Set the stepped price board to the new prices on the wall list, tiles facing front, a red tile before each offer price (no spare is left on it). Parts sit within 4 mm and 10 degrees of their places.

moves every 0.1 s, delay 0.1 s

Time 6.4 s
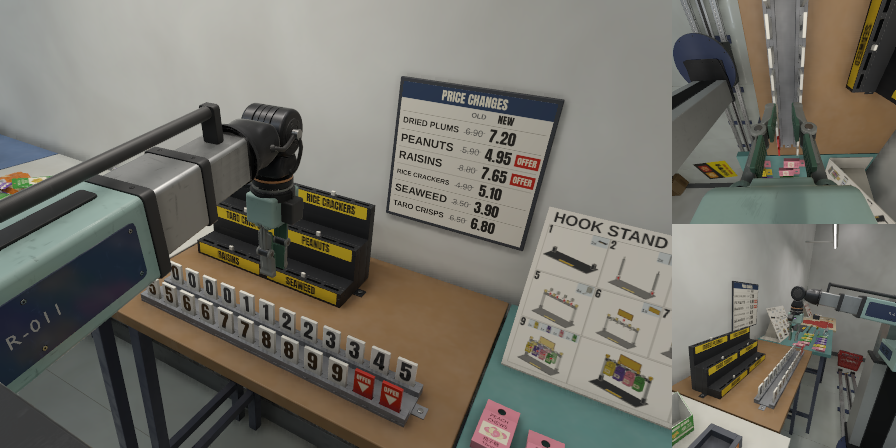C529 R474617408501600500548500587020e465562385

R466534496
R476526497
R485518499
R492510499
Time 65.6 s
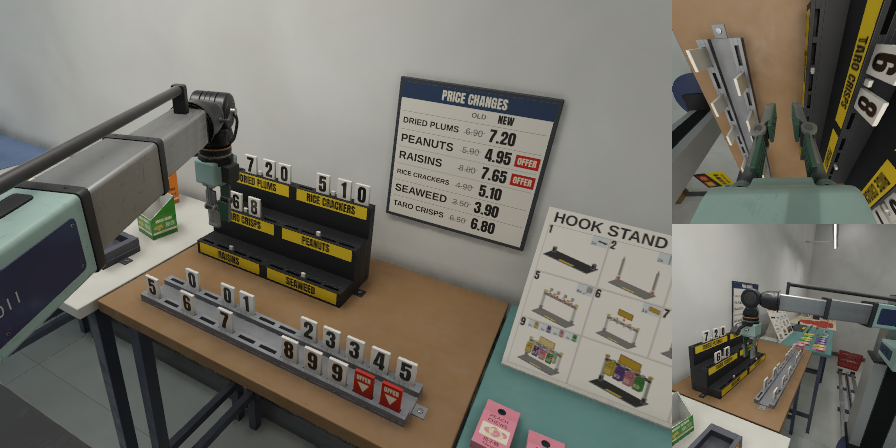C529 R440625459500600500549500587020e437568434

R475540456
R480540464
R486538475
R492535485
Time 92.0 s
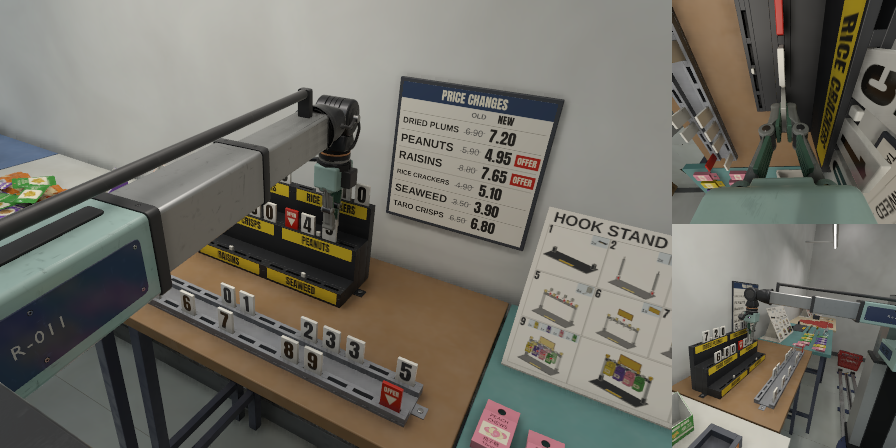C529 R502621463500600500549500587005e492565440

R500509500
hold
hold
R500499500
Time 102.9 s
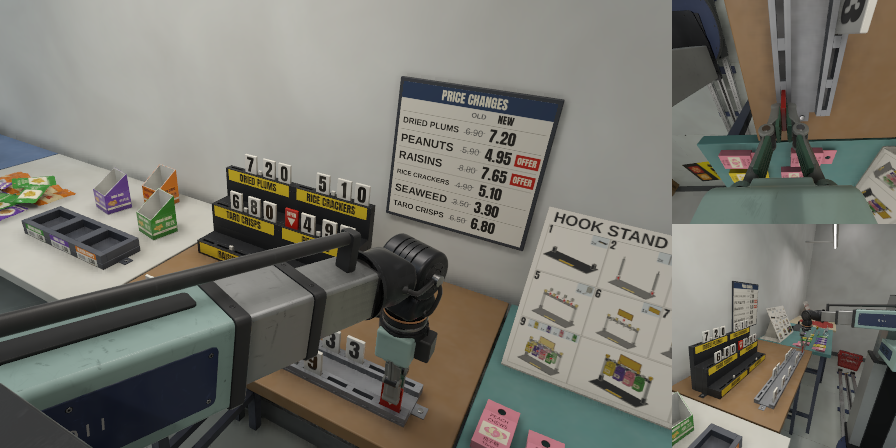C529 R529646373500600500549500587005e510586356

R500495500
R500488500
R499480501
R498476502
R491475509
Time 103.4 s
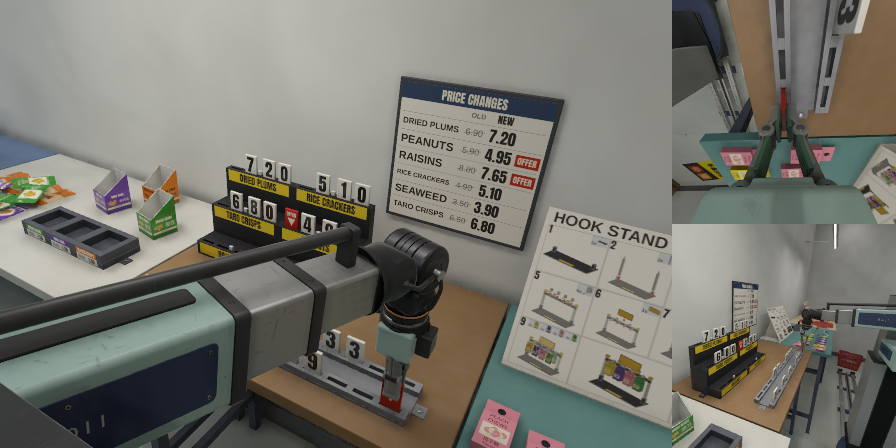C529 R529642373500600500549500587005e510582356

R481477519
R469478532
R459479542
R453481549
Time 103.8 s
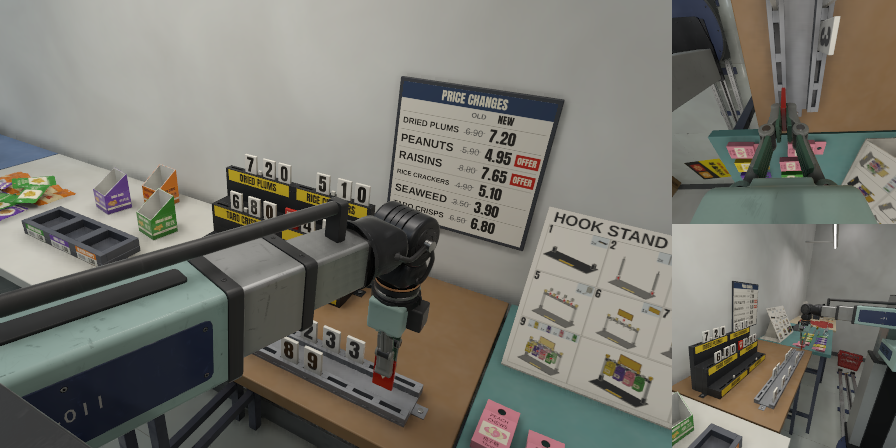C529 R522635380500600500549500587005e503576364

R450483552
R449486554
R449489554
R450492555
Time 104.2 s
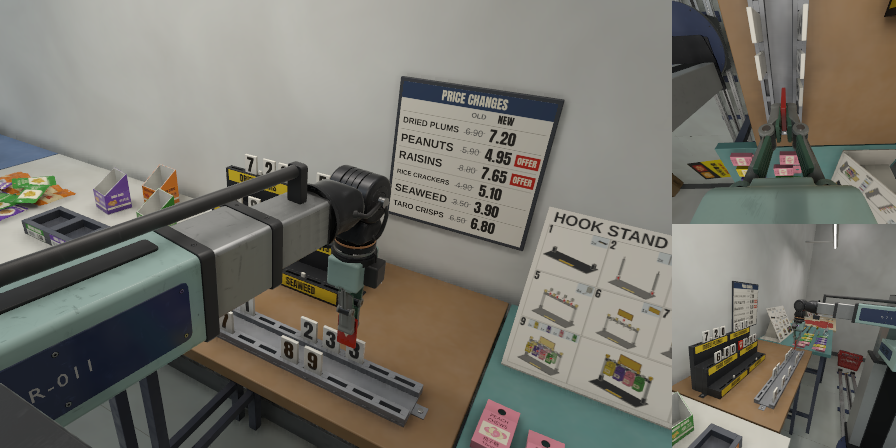C529 R507629397500600500549500587005e491572379

R450495555
R450498556
R449500556
R449501556
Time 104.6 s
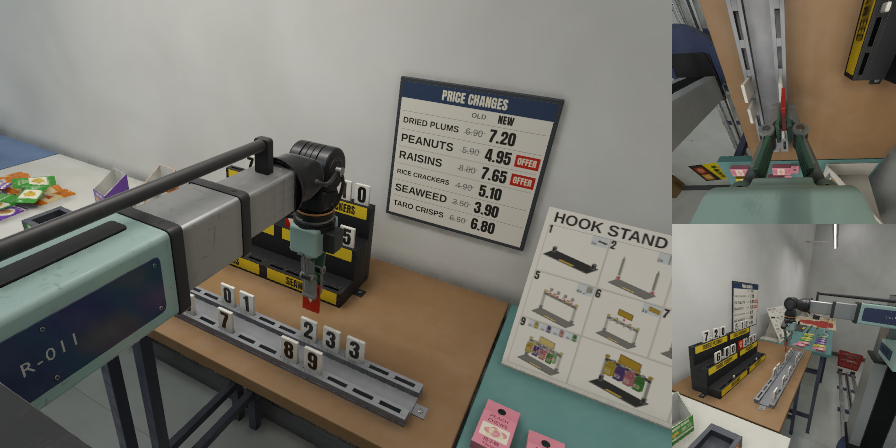C529 R491627416500600500549500587005e478571396

R449502556
R450503555
R450504555
R450504555
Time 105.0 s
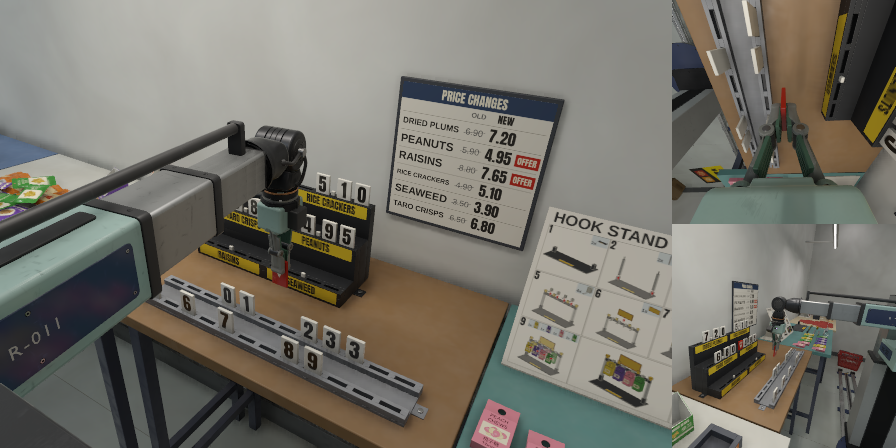C529 R475628435500600500549500587005e465571414

R449504555
R449504555
R449504555
R449505555
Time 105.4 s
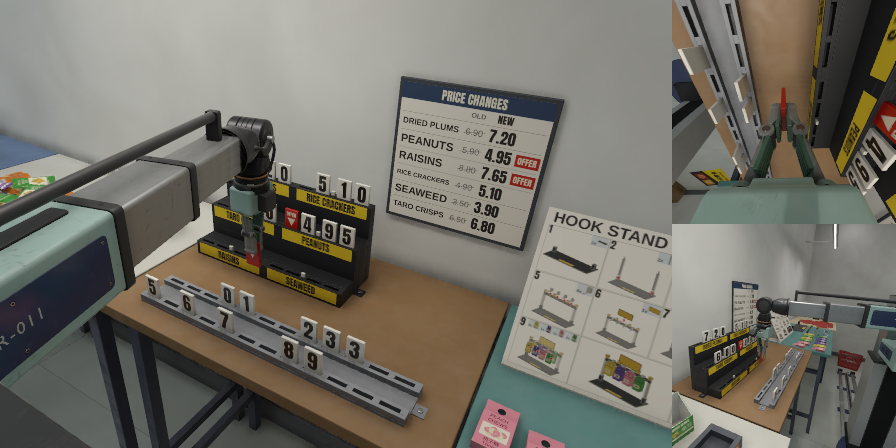C529 R459629453500600500549500587005e452572432

R449506555
R449507555
R449508554
R453510551
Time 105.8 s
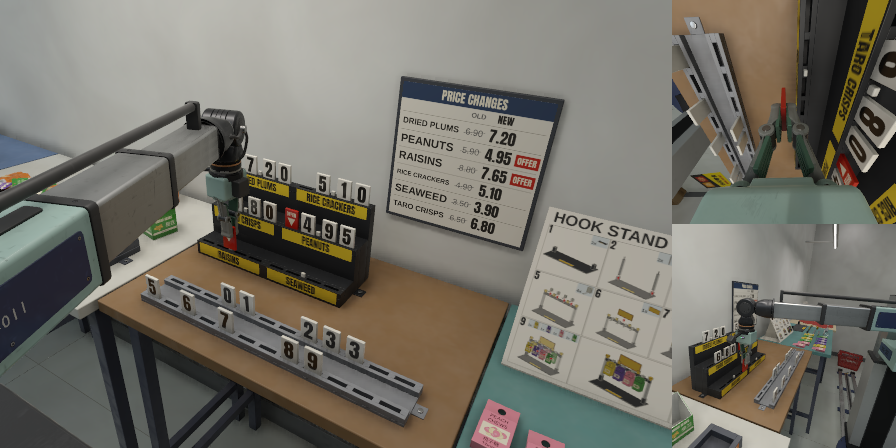C529 R445631470500600500549500587005e441574445

R458511545
R469512533
R482514519
R492514508
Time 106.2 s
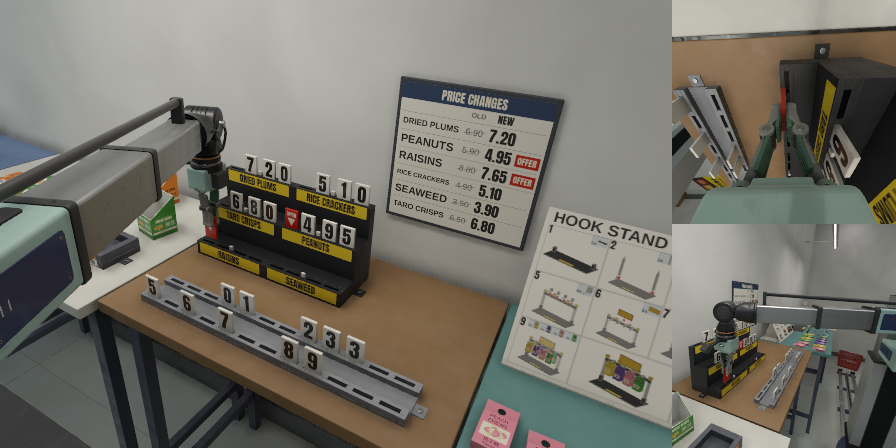C529 R430635486500600500549500587005e428578462

R498514502
R500511500
hold
hold
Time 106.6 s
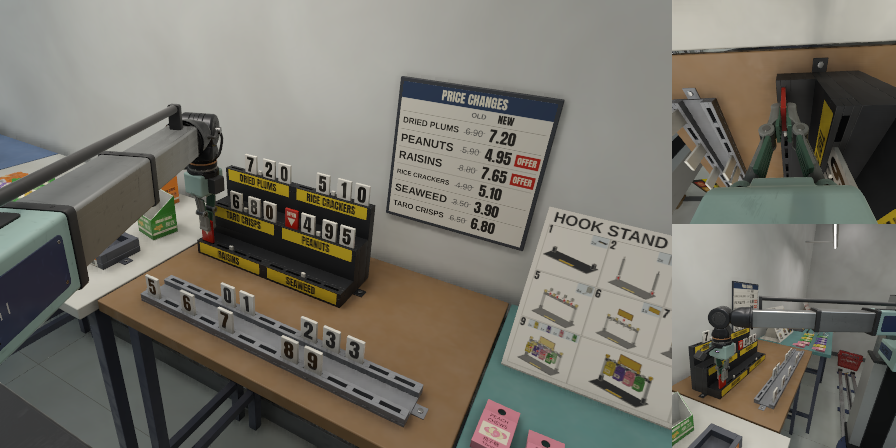C529 R429639487500600500549500587005e428581463

hold
hold
R500505500
R500509500500500500514
R500509500
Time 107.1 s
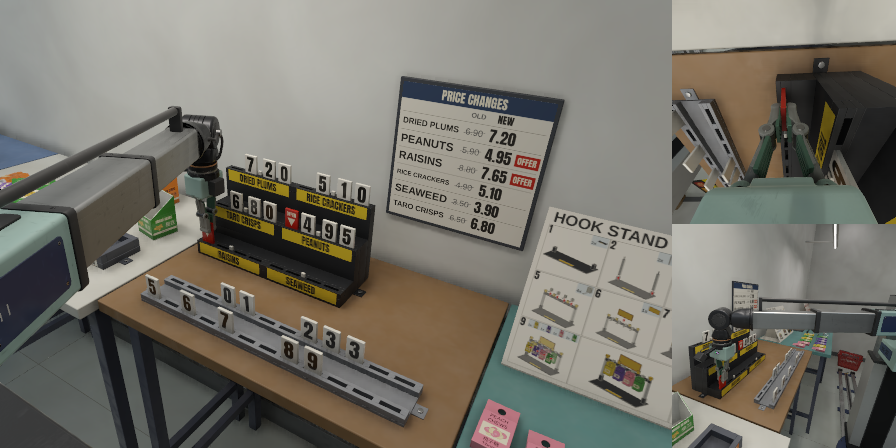C529 R429640487500600500549500587005e428583463

R500506500
hold
R500499500
R500492500
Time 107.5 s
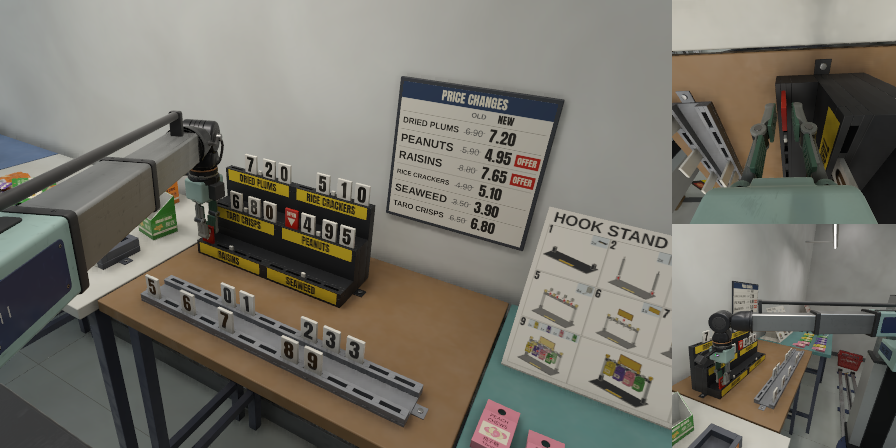C529 R429642487500600500549500587020e428584463

R501483500
R503476498
R506473494
R510475482
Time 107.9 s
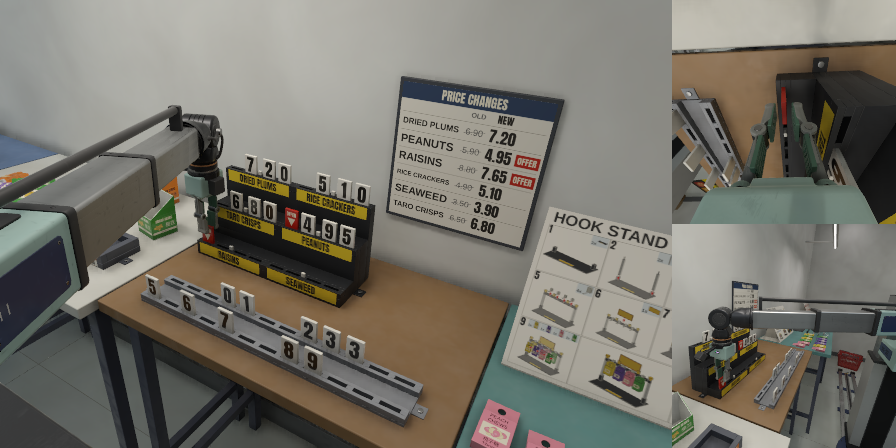C529 R430637487500600500549500587020e429578462

R514478469
R519484453
R522488442
R523493434
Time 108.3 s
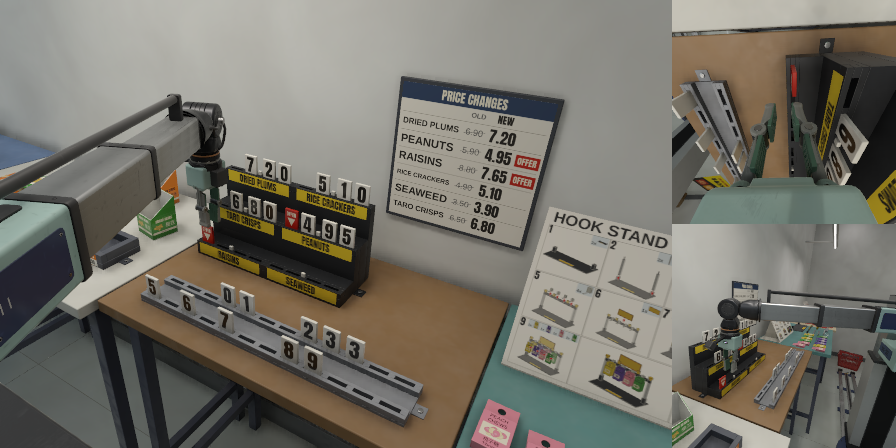C529 R434630477500600500549500587020e433573449

R524497431
R524501430
R524503429
R525505429
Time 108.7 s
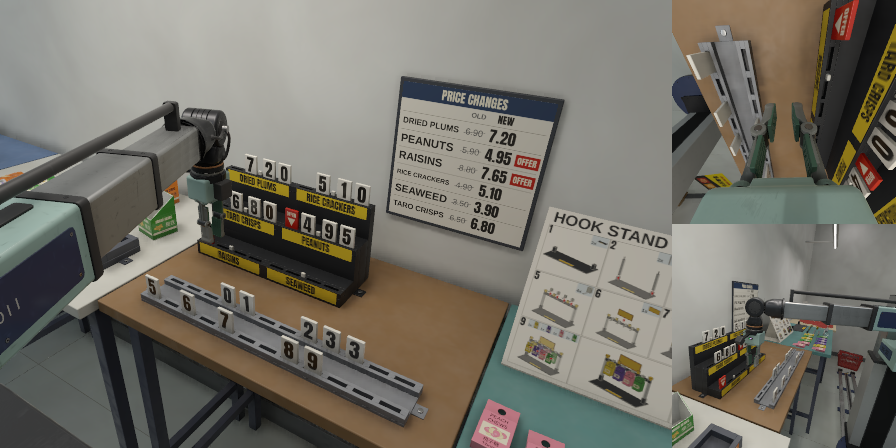C529 R441629454500600500549500587020e439572426

R524507429
R524510431
R523514434
R522518442
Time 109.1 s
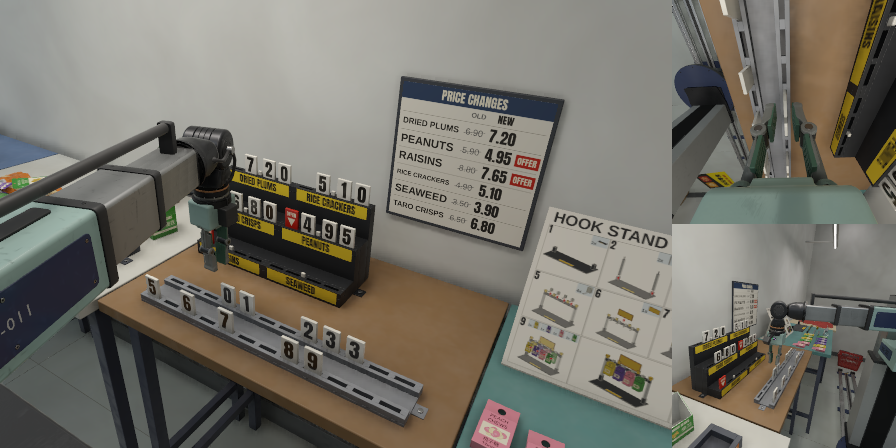C529 R449632430500600500549500587020e445575403

R519523452
R515527467
R511530481
R507527492
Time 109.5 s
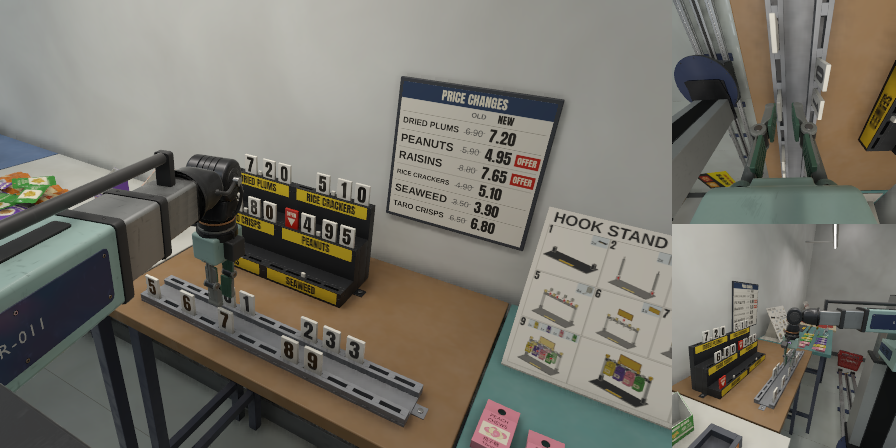C529 R454639415500600500549500587020e449582390

R504521498
R501513500
R500506500
hold
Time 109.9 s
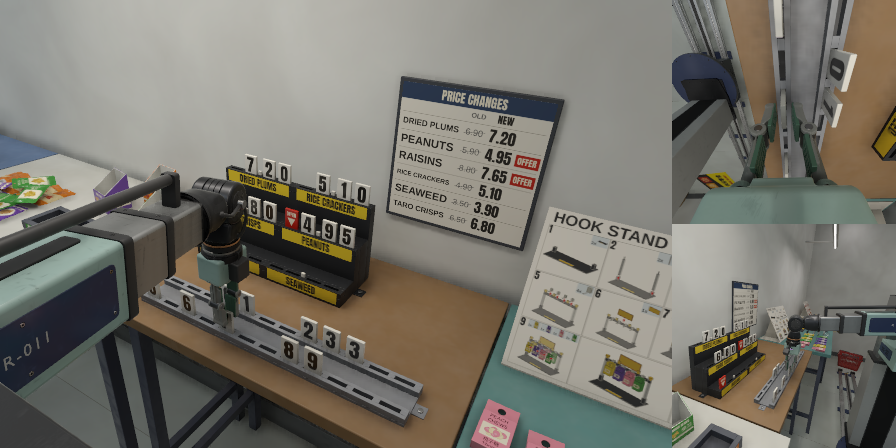C529 R456646414500600500549500587020e449586390

hold
hold
R500500500500500500480
hold
hold
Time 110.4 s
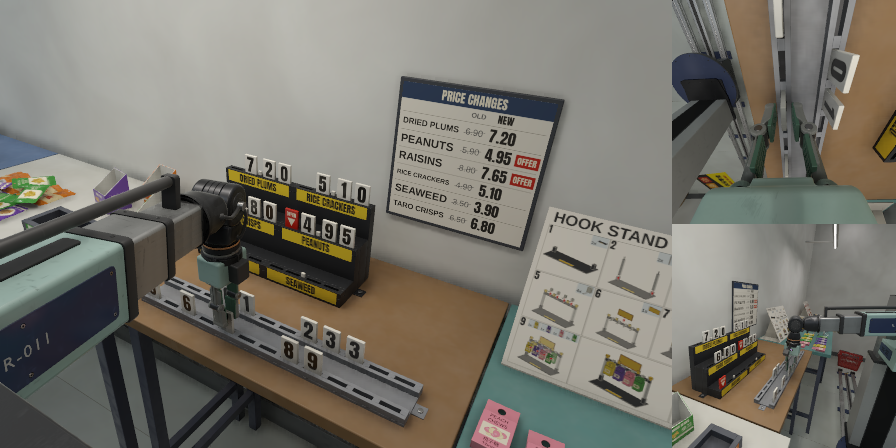C529 R455646414500600500549500587016e449586390

hold
hold
hold
R500496500
R500488500
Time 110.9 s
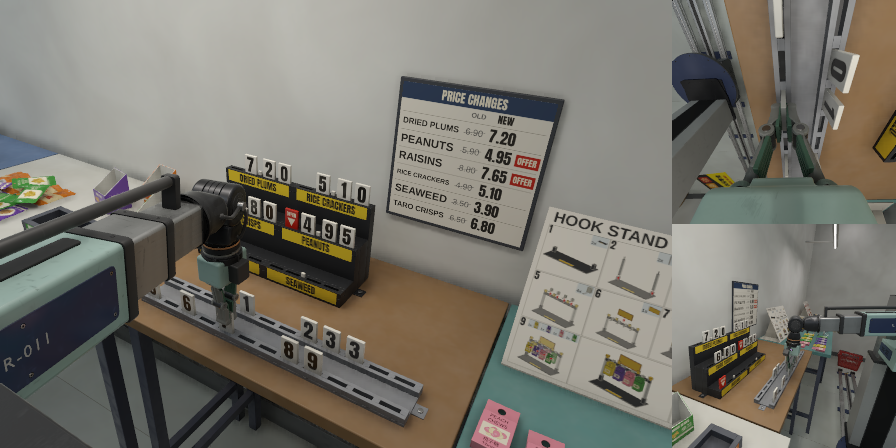C529 R455646414500600500549500587005e449586390

R499479501
R499473502
R496470509
R493470520
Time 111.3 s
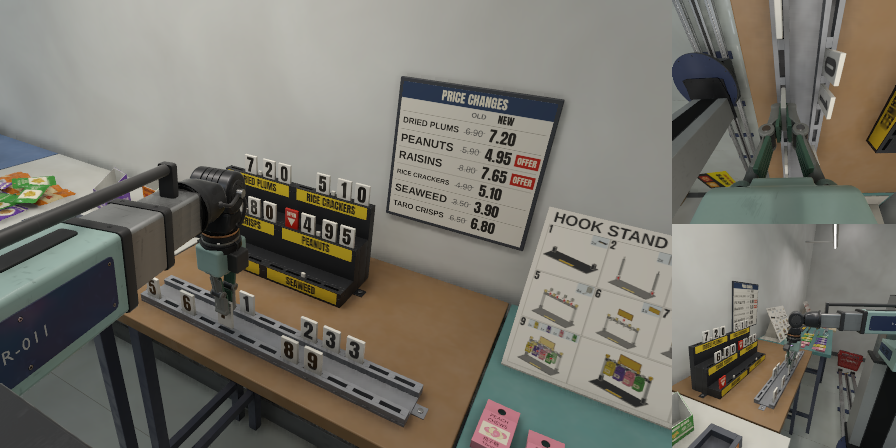C529 R455638415500600500549500587005e449580391

R488471534
R485473546
R482477556
R480483564
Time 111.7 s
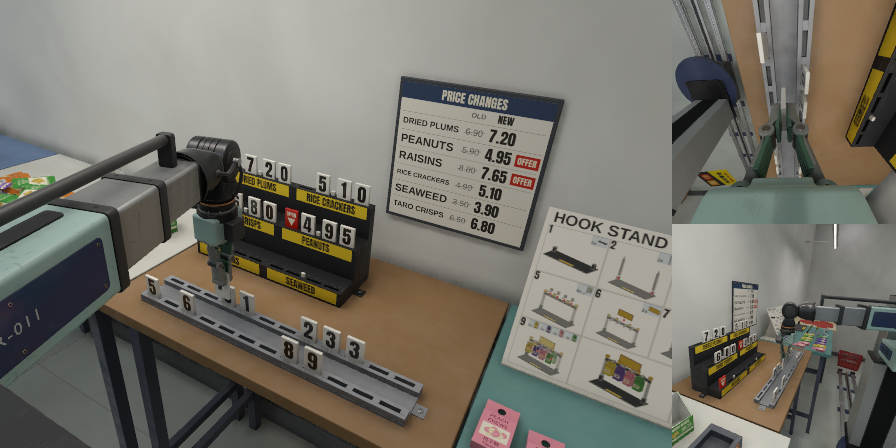C529 R451629428500600500549500587005e446572404

R480490569
R480497571
R481503572
R481507572
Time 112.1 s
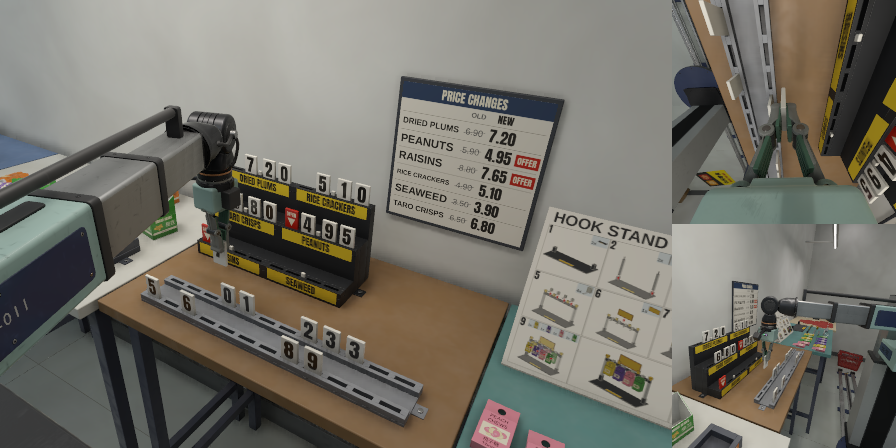C529 R445627451500600500549500587005e442570427

R482511570
R484514567
R486516558
R489517548
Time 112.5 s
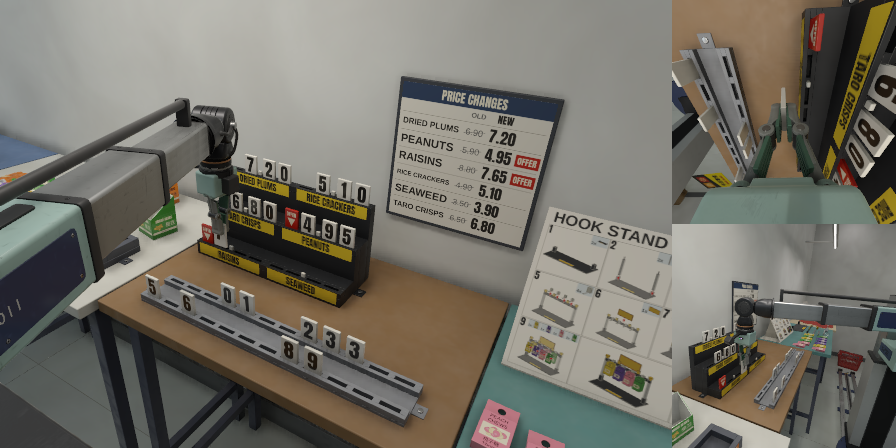C529 R441631473500600500549500587005e438574449

R492518534
R495517519
R498516508
R500515502
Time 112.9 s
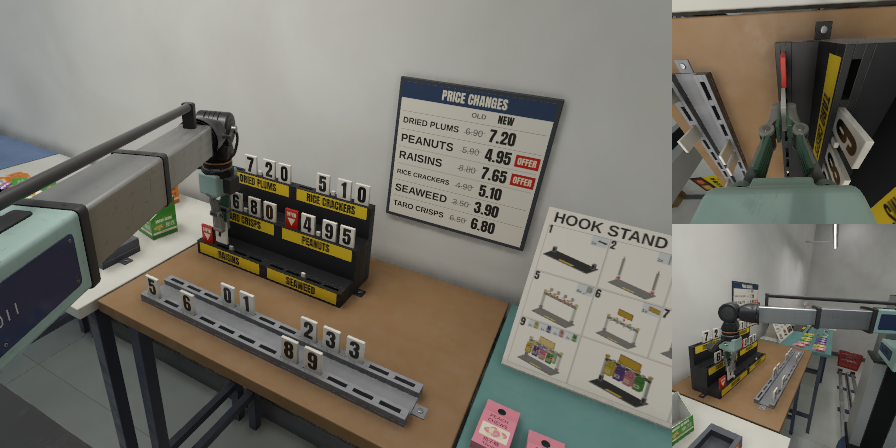C529 R439637482500600500549500587005e436579457

R500511500
R500507500
hold
hold
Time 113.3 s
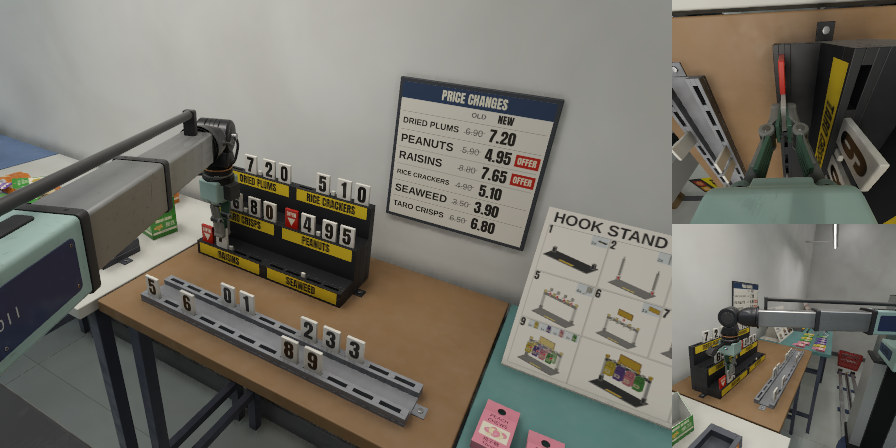C529 R439640482500600500549500587005e437581457

hold
R500505500
R500509500500500500514
R500509500
hold
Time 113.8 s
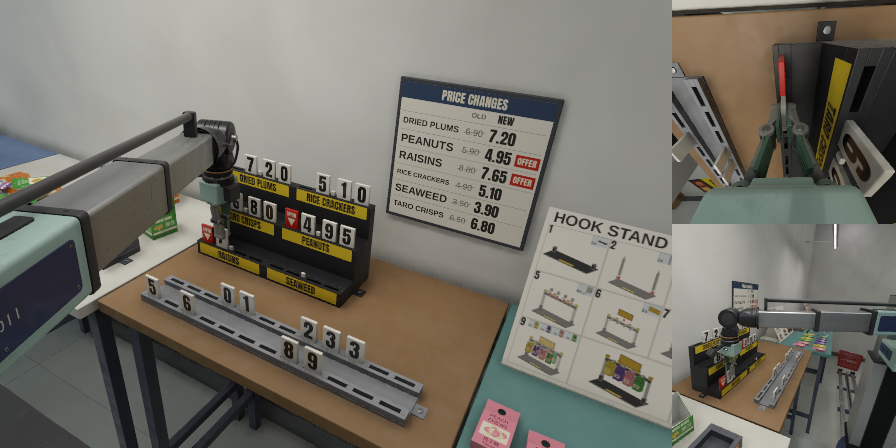C529 R439642482500600500549500587005e437583457

hold
hold
hold
R500499500
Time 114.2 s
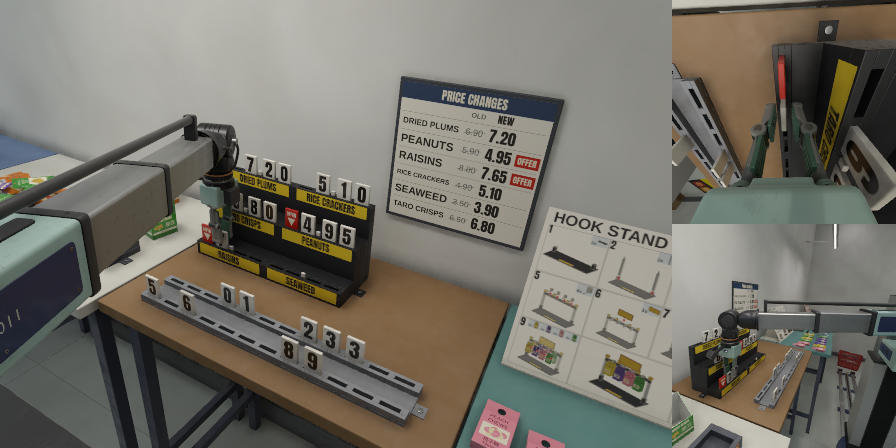C529 R439642482500600500549500587020e437584457

R500492500
R500484500
R501477498
R501475495
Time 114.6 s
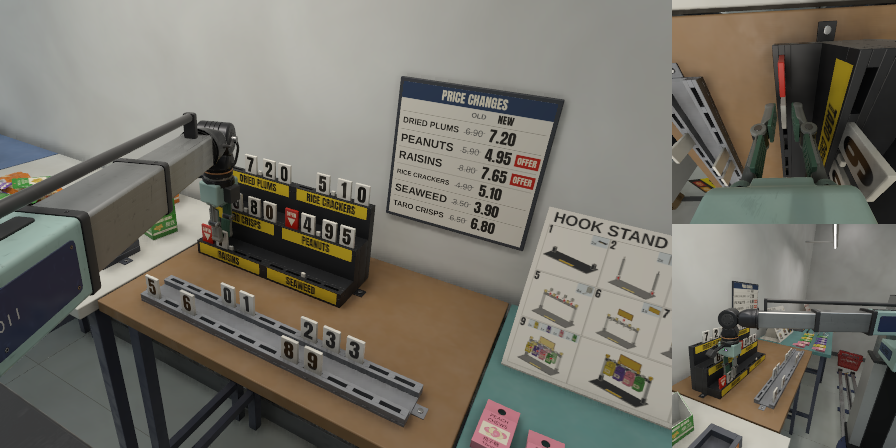C529 R439639482500600500549500587020e437580457

R500477486
R499481475
R498487460
R497492449
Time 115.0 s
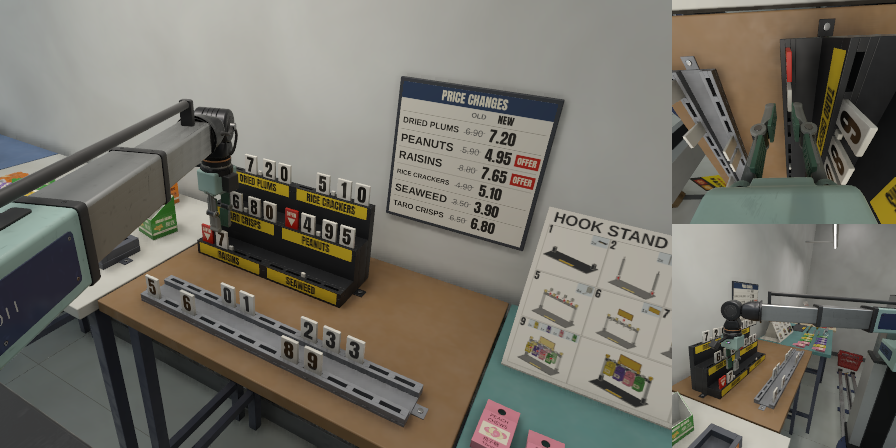C529 R439632477500600500549500587020e436574450

R496496438
R496500432
R496504428
R496508428
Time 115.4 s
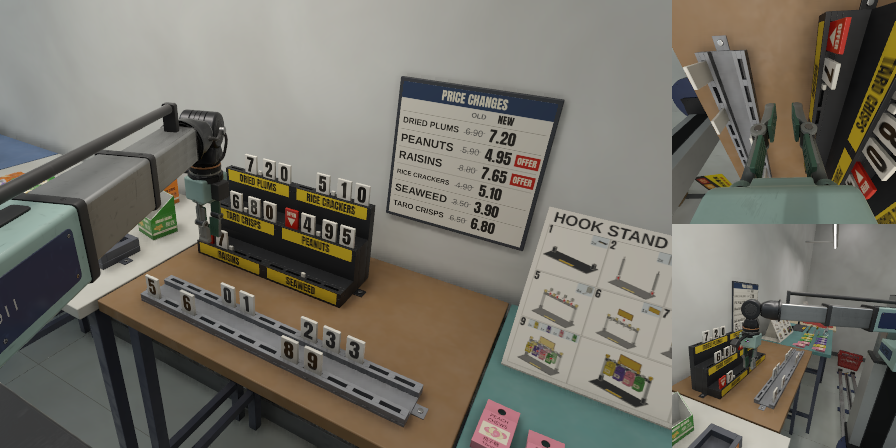C529 R437631457500600500549500587020e434574429

R496511431
R496513437
R497517447
R498520458
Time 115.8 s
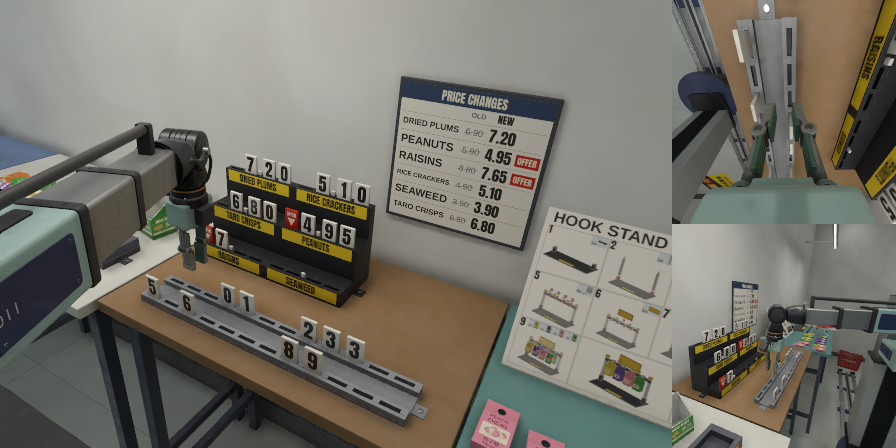C529 R435635435500600500549500587020e432577408

R499524473
R501526486
R501524494
R501519499
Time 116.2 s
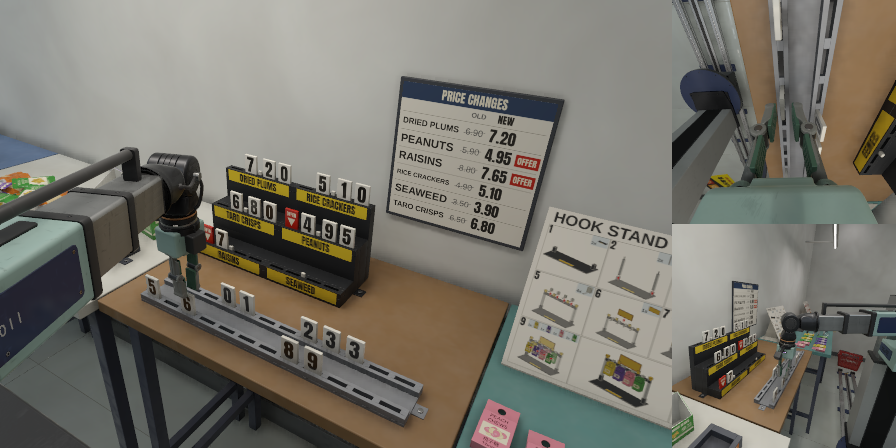C529 R434642426500600500549500587020e432584401

R500512499
hold
R500502500
hold
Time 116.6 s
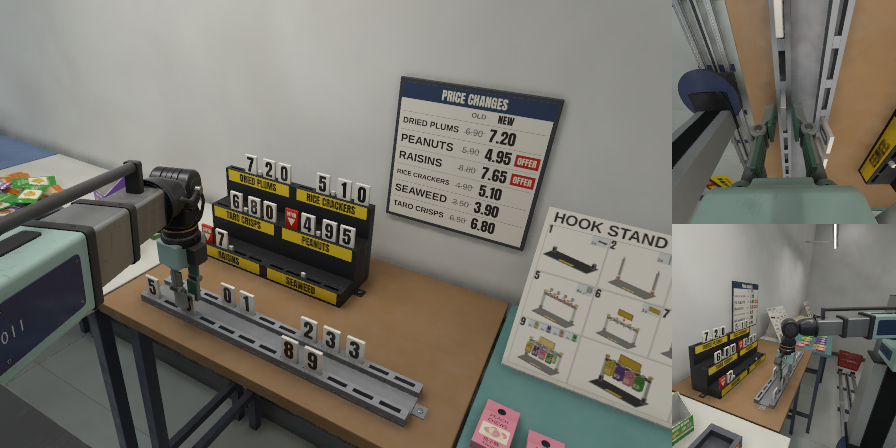C529 R435646426500600500549500587020e432586401

hold
R500500500500500500480
hold
hold
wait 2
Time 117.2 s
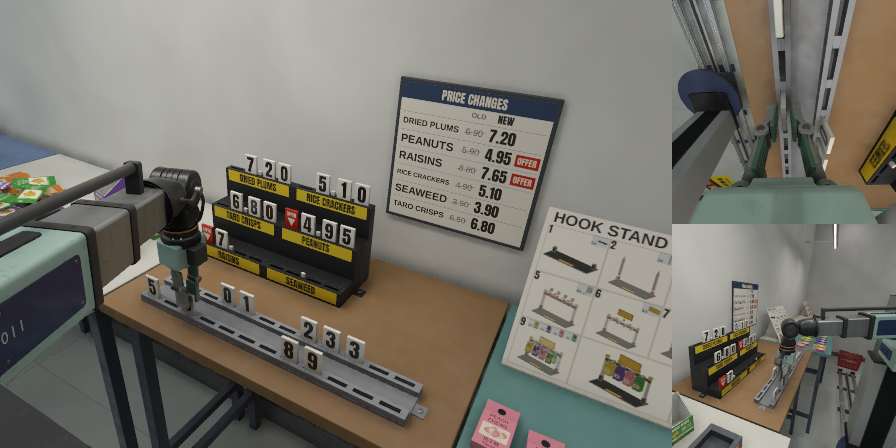C529 R435646426500600500549500587005e432586401

hold
R500496500
R500488500
R500483500
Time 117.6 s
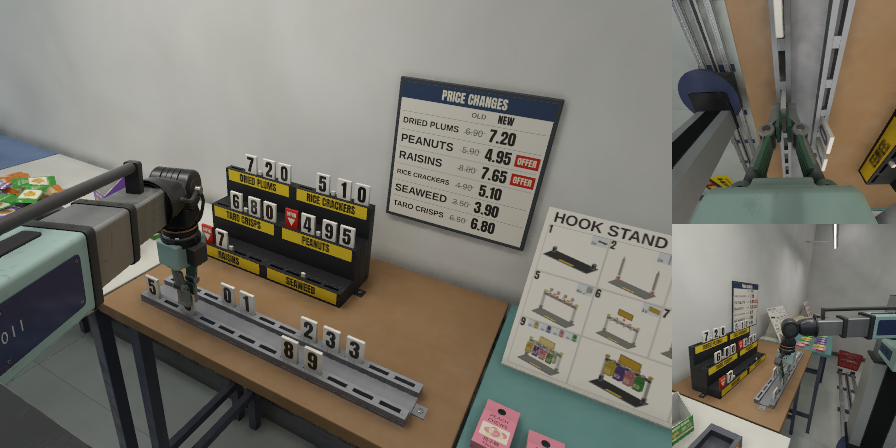C529 R435645426500600500549500587005e432585401

R500482501
R503485509
R507487523
R512489541
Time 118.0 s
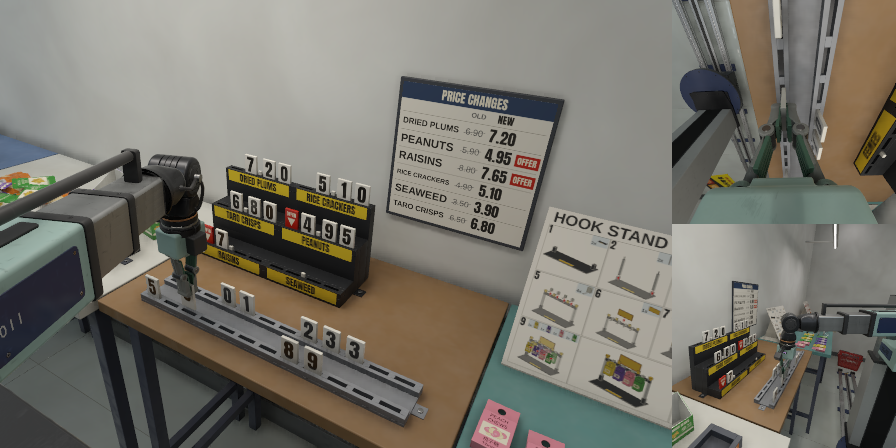C529 R435640428500600500549500587005e433581403

R516489556
R519490565
R520491570
R520493571
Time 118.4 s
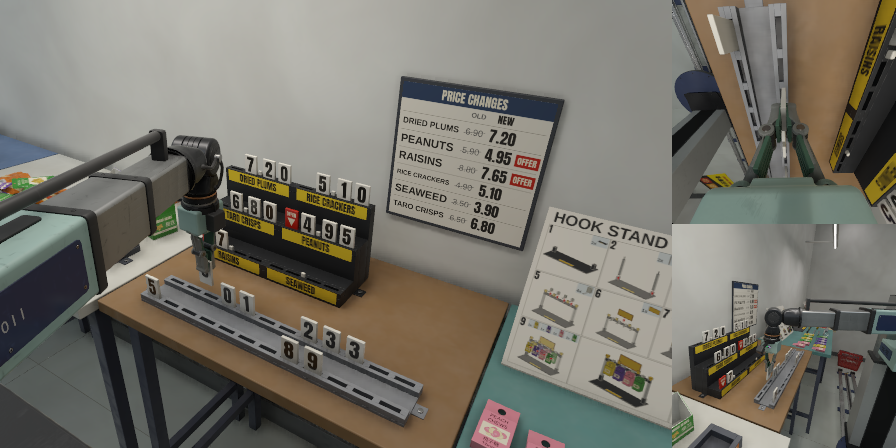C529 R442636447500600500549500587005e438578423

R520494571
R519496566
R518499558
R513504543
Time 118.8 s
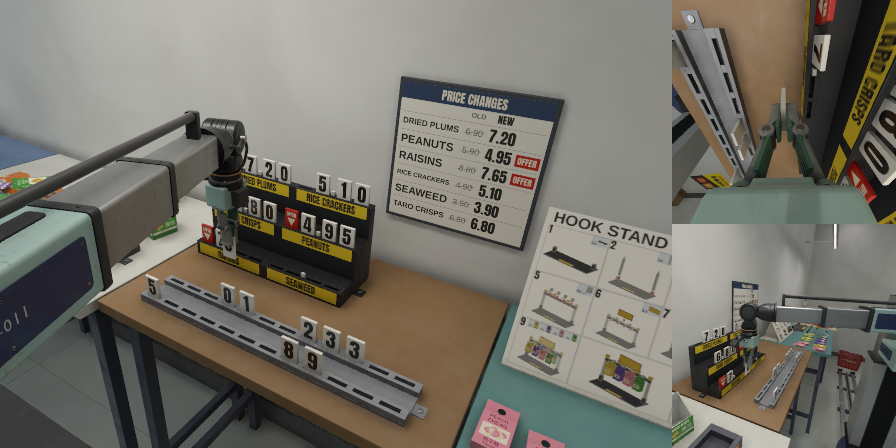C529 R449635469500600500549501587005e445577445

R508509525
R503512511
R501513502
R500511500
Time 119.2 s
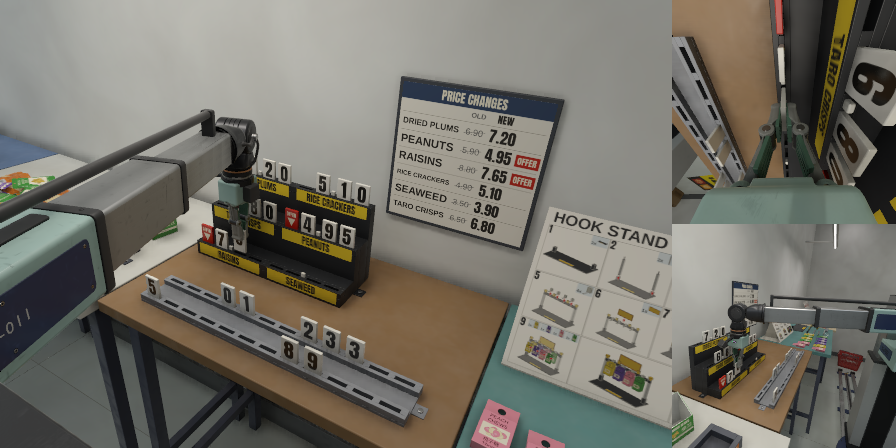C529 R451638476500600500549500587005e447580451

hold
hold
hold
hold
R500505500
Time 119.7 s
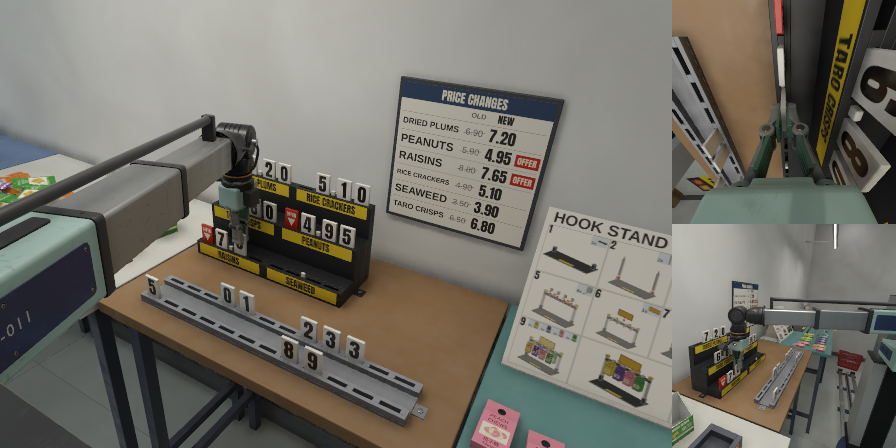C529 R451640475500600500549500587005e447581451

R500509500500500500514
R500509500
hold
hold
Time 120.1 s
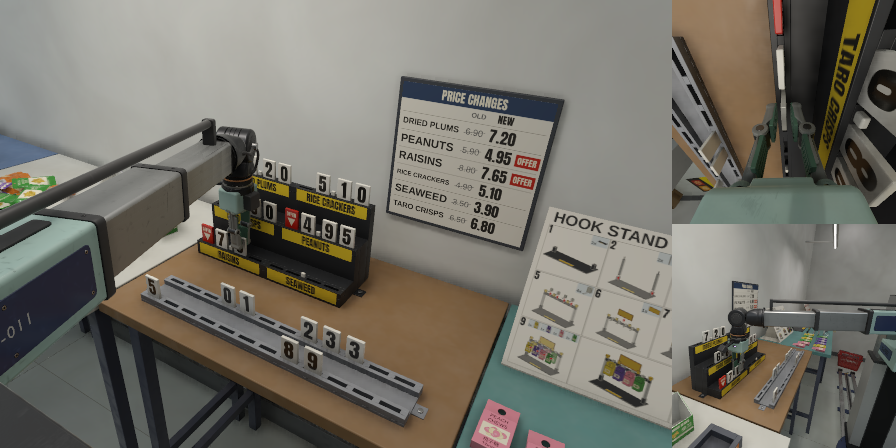C529 R451642475500600500549500587020e447584451

R500499500
R500492500
R499483500
R498476499
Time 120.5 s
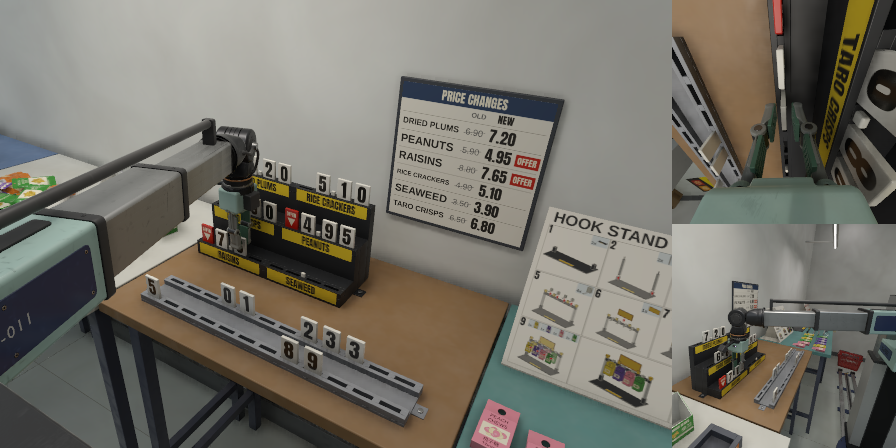C529 R451640476500600500549500587020e447582451

R495473496
R487476487
R477481475
R465488462
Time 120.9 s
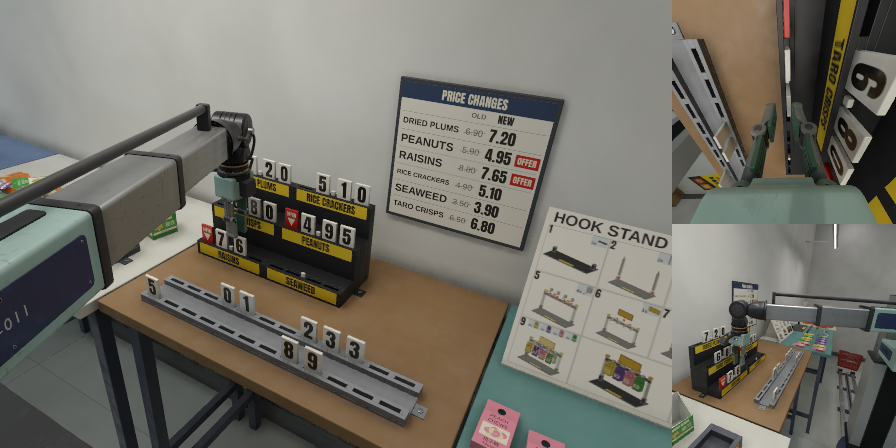C529 R447632472500600500549500587020e444575447

R458494453
R453499447
R451503445
R451508445
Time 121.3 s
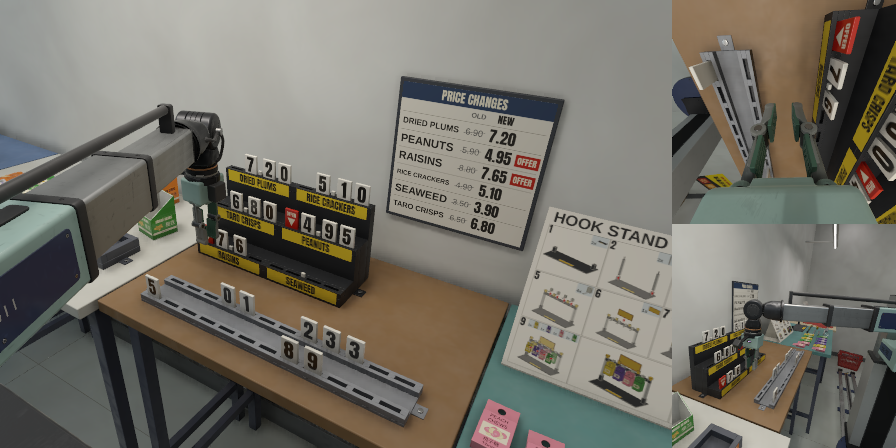C529 R432631457500600500549500587020e430574432

R452512447
R458517453
R465522460
R476527474
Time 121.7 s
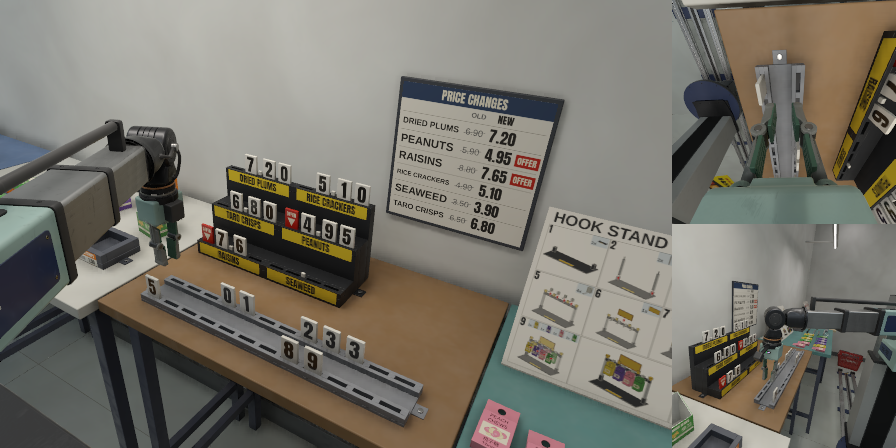C529 R417636441500600500549500587020e417578416

R486529486
R494527495
R498521499
hold
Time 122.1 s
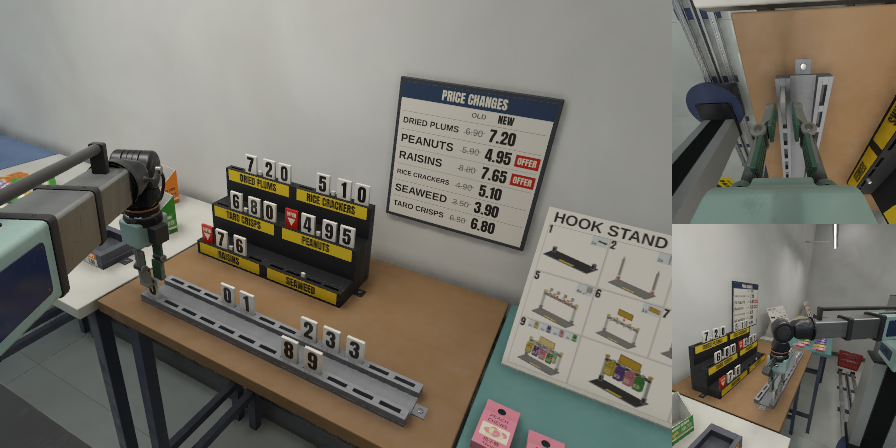C529 R414645438500600500549500587020e414585413

R500506500
hold
hold
hold
R500500500500500500480
